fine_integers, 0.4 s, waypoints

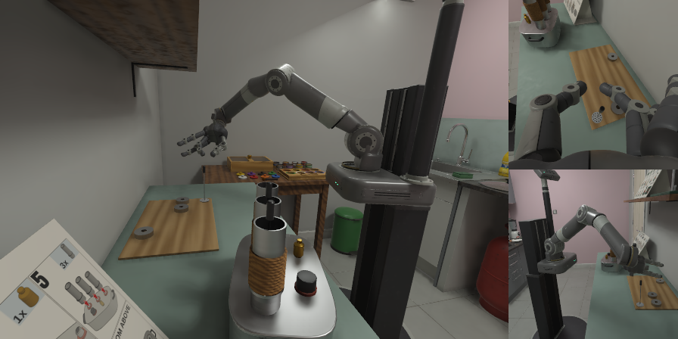R 666 -106 239, 9 83 -54, 99 -11 0, 22, tips 0 -24 176, 30 124 157, 0 22 178, -30 122 159. Base. Camera 446 896 419, 2 -97 -24, -100 -3 4
66585,-10646,23943,-17229,-15408,-9332,2211,0,-2373,17576,3034,12417,15712,0,2168,17807,-3034,12236,15913,0,0,0

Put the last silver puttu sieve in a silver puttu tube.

68947,-13240,21887,-17107,-15504,-9327,2191,0,-2386,17572,3034,12423,15705,0,2097,17807,-3034,12518,15637,-1,1,0
